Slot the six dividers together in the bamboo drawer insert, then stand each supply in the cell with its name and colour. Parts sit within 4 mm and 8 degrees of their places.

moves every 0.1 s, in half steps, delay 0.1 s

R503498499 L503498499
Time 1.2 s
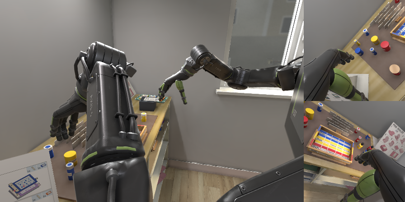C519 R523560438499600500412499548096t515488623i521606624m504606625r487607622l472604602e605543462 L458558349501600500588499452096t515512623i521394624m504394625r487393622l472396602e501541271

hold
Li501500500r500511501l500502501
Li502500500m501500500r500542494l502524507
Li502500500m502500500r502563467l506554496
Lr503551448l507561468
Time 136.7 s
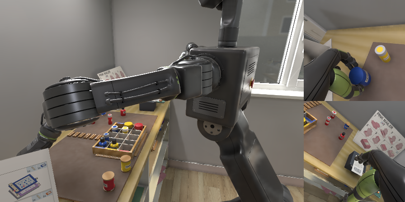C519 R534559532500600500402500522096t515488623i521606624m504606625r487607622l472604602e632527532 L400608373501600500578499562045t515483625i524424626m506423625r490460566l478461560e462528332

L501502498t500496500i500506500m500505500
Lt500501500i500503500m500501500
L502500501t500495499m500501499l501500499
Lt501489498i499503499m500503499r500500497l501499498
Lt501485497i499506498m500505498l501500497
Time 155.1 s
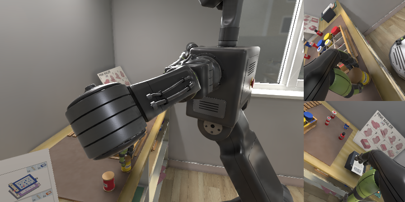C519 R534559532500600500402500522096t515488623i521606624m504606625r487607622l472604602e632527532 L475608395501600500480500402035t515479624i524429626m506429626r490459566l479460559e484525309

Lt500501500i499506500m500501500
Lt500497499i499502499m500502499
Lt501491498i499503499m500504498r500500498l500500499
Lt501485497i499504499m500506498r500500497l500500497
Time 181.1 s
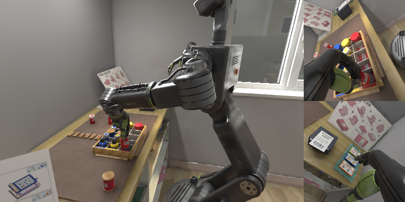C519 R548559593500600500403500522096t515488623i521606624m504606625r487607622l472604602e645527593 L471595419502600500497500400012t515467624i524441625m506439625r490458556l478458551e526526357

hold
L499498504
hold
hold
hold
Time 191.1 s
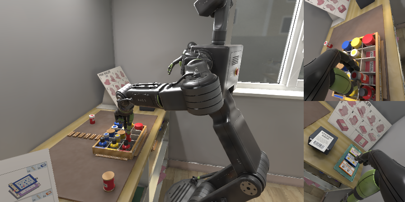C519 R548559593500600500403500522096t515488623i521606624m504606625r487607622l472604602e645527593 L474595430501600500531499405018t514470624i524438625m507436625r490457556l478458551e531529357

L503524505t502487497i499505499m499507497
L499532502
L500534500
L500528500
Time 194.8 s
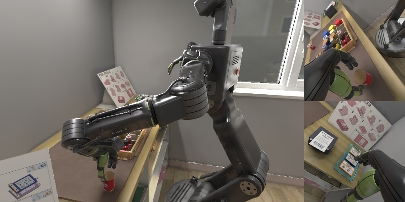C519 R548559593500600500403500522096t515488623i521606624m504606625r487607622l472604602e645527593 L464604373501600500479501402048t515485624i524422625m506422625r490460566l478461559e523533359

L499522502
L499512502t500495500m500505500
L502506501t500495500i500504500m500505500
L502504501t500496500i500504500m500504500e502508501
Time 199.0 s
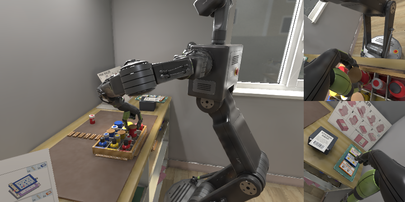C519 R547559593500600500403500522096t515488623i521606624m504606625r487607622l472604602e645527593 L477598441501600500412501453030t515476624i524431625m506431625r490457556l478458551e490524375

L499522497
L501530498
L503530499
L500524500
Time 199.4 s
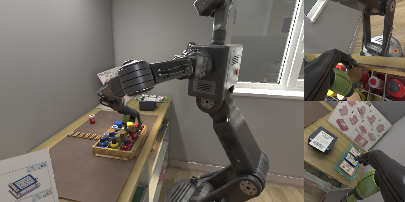C519 R547559593500600500403500522096t515488623i521606624m504606625r487607622l472604602e645527593 L477603441501600500412501453030t515476624i524431625m506431625r490457556l478458551e488525377

L500516500
L502508501t500491498i499505499m500505498
L503504499t500497500i500502500m500502500
L503504499t500501500i500499500m500499500
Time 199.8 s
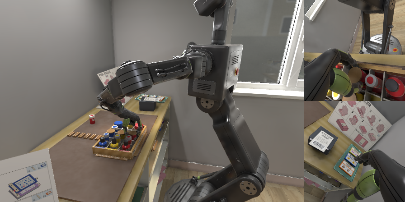C519 R547559593500600500403500522096t515488623i521606624m504606625r487607622l472604602e645527593 L477607441501600500412501453030t515476624i524431625m506431625r490457556l478458551e487525378

Lt500503500i500497500m500497500
Lt500504500i500495500m500495500
Lt500505500i500494500m500494500r500500503l501502502
Li500497500r500501504l500502505
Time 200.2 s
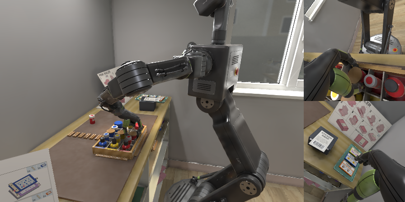C519 R547559593500600500403500522096t515488623i521606624m504606625r487607622l472604602e645527593 L477607441501600500412501453038t515480625i524427625m506427626r490457556l478458551e487525378

Lt500502500r500502507l501502505
L500488500r500501504l500501502
L500474500t500498500m501502500r500501505l501500504
L497456501500498500500i500501500r500500502l500500502
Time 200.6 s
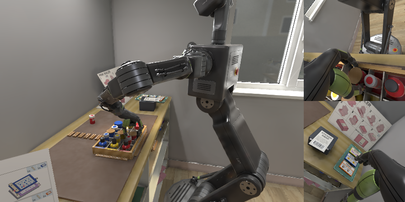C519 R547559593500600500403500522096t515488623i521606624m504606625r487607622l472604602e645527593 L477606441501600500412501453044t515482625i524424625m506424626r490459563l478461556e488525377

L494440504500496500500r500500502
L479440518500488500500r500500501l500500502
L461458535500478500500
L443476551500470500500
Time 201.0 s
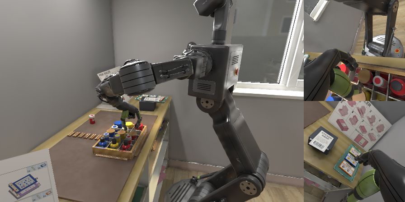C519 R548559593500600500403500522096t515488623i521606624m504606625r487607622l472604602e645527593 L473594444501600500415501447040t515481625i524425625m507426626r490459565l478461559e488524377

L435492556501466498500
Re499500502 L432500559500464500500e460488546
L432504559500464500500
L430502559499464502500
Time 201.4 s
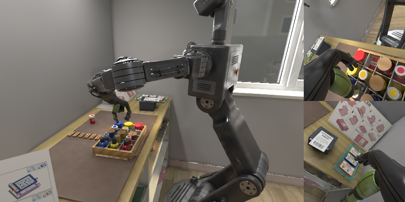C519 R547559593500600500403500522096t515488623i521606624m504606625r487607622l472604602e645527593 L459593456502600500431501428040t515481625i524425625m507426626r490459566l478461560e479522387

L432506558499462502500
L432504558502462501500
L432504558502464501500e472498552
L432504558499464502500e472496554
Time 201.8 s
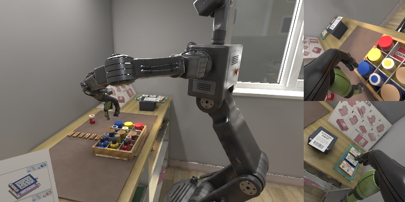C519 R547559593500600500403500522096t515488623i521606624m504606625r487607622l472604602e645527593 L445594468502600500451501413040t515481625i524425625m507426626r490459566l478461560e474522395

L432502558499464502500e472498558
L432504558499464502500
L432504558499462502500
L432504559502462501500
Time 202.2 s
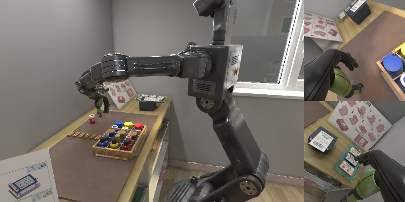C519 R547559593500600500403500522096t515488623i521606624m504606625r487607622l472604602e645527593 L428596482502600499479500402040t515481625i524425625m507426626r490459566l478461560e467522411

L432504558502464501500e481506570
L438508553499466502500
L444510549499468502500
L460518533499478502500
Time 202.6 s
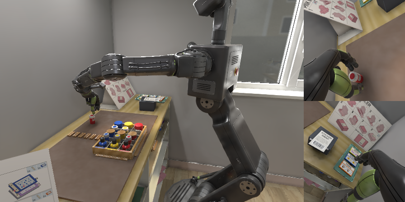C519 R547559593500600500403500522096t515488623i521606624m504606625r487607622l472604602e645527593 L415597493502600500503500400040t515481625i524425625m507426626r490459566l478461560e464523422

L477524518499488502500
L494520504
L501510498
hold
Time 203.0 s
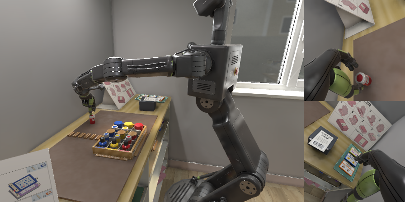C519 R547559593500600500403500522096t515488623i521606624m504606625r487607622l472604602e646527593 L409602498502600499514499401040t515481625i524425625m507426626r490459566l478461560e463528430

hold
hold
L499506497500498500500
L497514497
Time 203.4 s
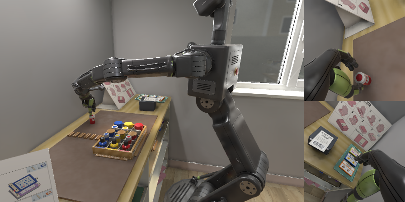C519 R547559593500600500403500522096t515488623i521606624m504606625r487607622l472604602e645527593 L408602498501600499514499401040t515481625i524425625m507426626r490459566l478461560e463528430

L499522497
L500524500t500495500i500505500m500506500
L503518499
L501510498t500495500m500506500
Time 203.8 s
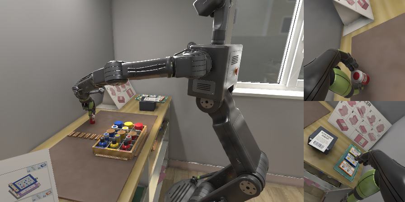C519 R547559593500600500403500522096t515488623i521606624m504606625r487607622l472604602e645527593 L408607498502600499515499401035t515478625i524428625m507429626r490459566l478461560e463531432

L501506498t500495500i500504500m500506500
L503504499t500495500i500504500m500506500
Lt500500499i500504500m499500500
Lt500500499i500505500
Lt500495499i500501500m500504499
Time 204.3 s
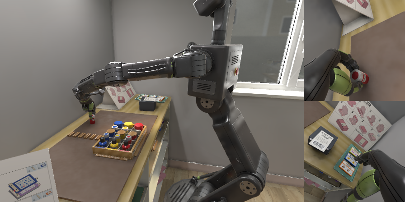C519 R548559593500600500403500522096t515488623i521606624m504606625r487607622l472604602e645527593 L408608498501600500515499401028t515476625i524433625m506433626r490459566l478461560e464532432

Lt501490498i499502499m500507498r500500499l501500498
L501498496t501485497i499504498m500508497r500500497
L501486496t501484496i499505498l501500497
L503468497500502500500t501485497r500500497
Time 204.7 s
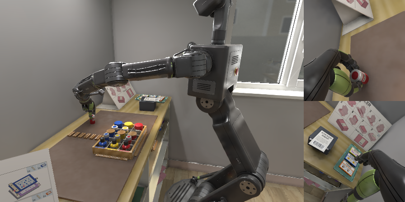C519 R547559593500600500403500522096t515488623i521606624m504606625r487607622l472604602e645527593 L408608498502600499515499401026t515474624i523434625m506434626r490459563l479461558e464532432

L516446491502508501500m500508497r500500497l501500497
L532434479502518501500
L554440463500530500500i499506499r500500497l500500498
L571450452500540500500l500500498
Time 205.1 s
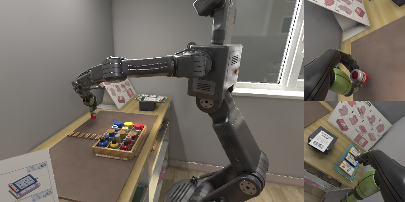C519 R547559593500600500403500522096t515488623i521606624m504606625r487607622l472604602e646527593 L415596494501600500502500400026t515474624i524433625m506434626r490460560l479461555e464525422

L581464447500546500500
L584476446501548498500r500499497l500499498e516488438
L585484446501548498500e518490445
Re497506501 L585490446501550498500e519494449
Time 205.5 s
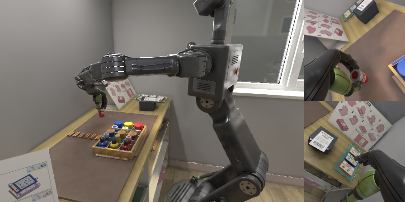C519 R547559593500600500403500522096t515488623i521606624m504606625r487607622l472604602e645526593 L432590482501600500468500405026t515474624i523433625m506434626r490459557l479460552e468522407

L587494442500550500500r500499499l500499499e520498452
L587492442501550498500
L589490443499550497500
L589494443498550499500r499499499l500499499
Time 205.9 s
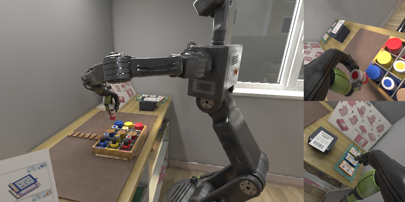C519 R547559593500600500403500522096t515488623i521606624m504606625r487607622l472604602e645527593 L451589470501600500435500424026t515474624i523433625m506434626r490458556l478459551e473522396

L586494444500550500500
L584494444501548498500
L584496444499548497500
L578502448499544497500
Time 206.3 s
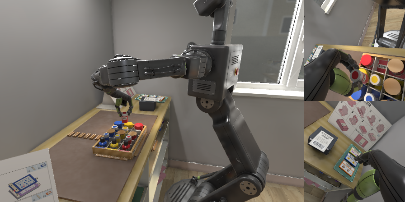C519 R547559593500600500403500522096t515488623i521606624m504606625r487607622l472604602e645527593 L467588460500600500415501448026t515474624i523433625m506434626r490458556l478458551e478522389

L561518463499534497500
L539534477499522497500
L519538487500512500500e497500503
L506532496
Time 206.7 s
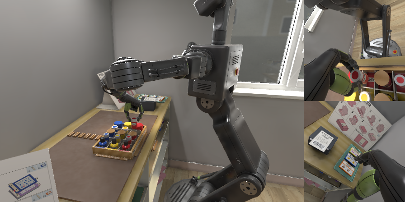C519 R547559593500600500403500522096t515488623i521606624m504606625r487607622l472604602e645527593 L478594453501600500405501469026t515474624i523433625m506434626r490458556l478458551e481524385

L500516500500500500500
L503504499
L503498499
hold
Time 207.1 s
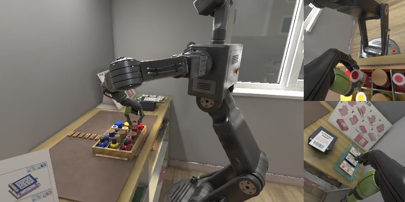C519 R547559593500600500403500522096t515488623i521606624m504606625r487607622l472604602e645526593 L478597453501600500405501469026t515474624i523433625m506434626r490458556l478458551e480524385

hold
L505504497
L508512496
L508524496
L503530497
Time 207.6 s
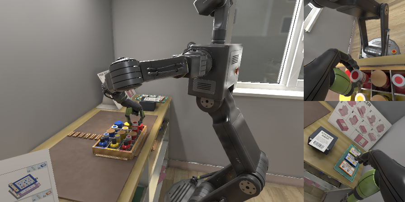C519 R547559593500600500403500522096t515488623i521606624m504606625r487607622l472604602e645526593 L479599453501600500405501468026t515474624i523433625m506434626r490458556l478458551e480524386

L501530498
L500526500
L503518499
L503510499t500489498i500504499m499507498
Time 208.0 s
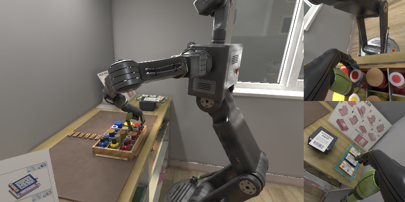C519 R547559593500600500403500522096t515488623i521606624m504606625r487607622l472604602e645526593 L479605452501600499405501468026t515474624i523433625m506434626r490458556l478458551e479526387

L503506499t500496499i500501499m500502499
Lt500501500i500499500m500499500
L503500499t500503500i500497500m501497500
Lt500505500i500495500m500495500
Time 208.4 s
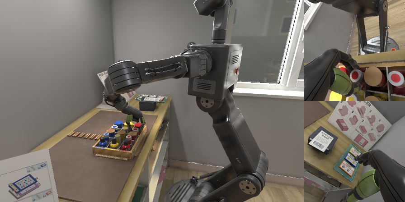C519 R547559593500600500403500522096t515488623i521606624m504606625r487607622l472604602e645526593 L479607452501600499405501468028t515476625i524432625m506432626r490458556l478458551e479526387

hold
Li500498500m500497500r500501502l500501501
L500496500t500501500r500502506l501503503
L500482500t500499500r500501505l500501504
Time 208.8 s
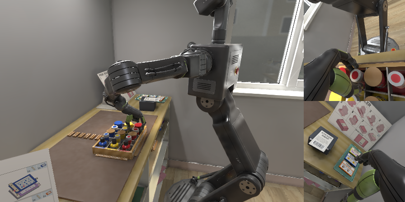C519 R547559593500600500403500522096t515488623i521606624m504606625r487607622l472604602e645526593 L480607452501600500405501468037t515480625i524428625m506428626r490458557l478459551e479526387

L501466496t500504500i500494501m500494500l501501503
L503444478500494500500t500516500i500483501m500483500r500500502l501500505
L506430458500486500500i500484500r500500502
L510432434500478500500m500490499r500500502l501500504
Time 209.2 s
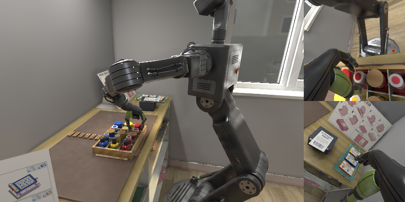C519 R547559593500600500403500522096t515488623i521606624m504606625r487607622l472604602e645526593 L480598450501600500406501465057t515489625i524417626m507417626r490459562l479461557e485524380

L510438415500474500500r500500502l500500502e596508420
L511446405498470499500r500500502e607520426
L511452403498468499500r500500502e608526437
L511454405498470499500
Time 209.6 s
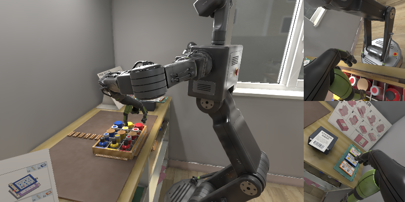C519 R547559593500600500403500522096t515488623i521606624m504606625r487607622l472604602e645527593 L482585432501600500415501447070t515496625i524411625m507411625r490459565l478461559e507527364

L511460411498472499500r500501501
L507468435498478499500
L503480459498486499500
L500490481
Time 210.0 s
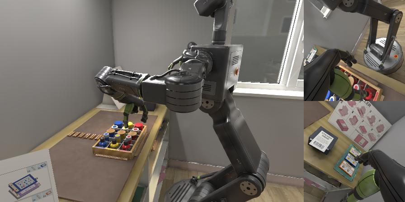C519 R548559593500600500403500522096t515488623i521606624m504606625r487607622l472604602e645527593 L484578415501600501426501432070t515496625i524411625m507411625r490460566l478461559e522529359

L499496496
hold
L500500500500500500500
hold
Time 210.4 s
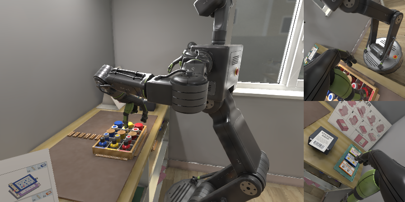C519 R547559593500600500403500522096t515488623i521606624m504606625r487607622l472604602e645527593 L484577414501600500427501432070t515496625i524411625m507411625r490460566l478461559e523529358

hold
hold
L499498502
hold
hold
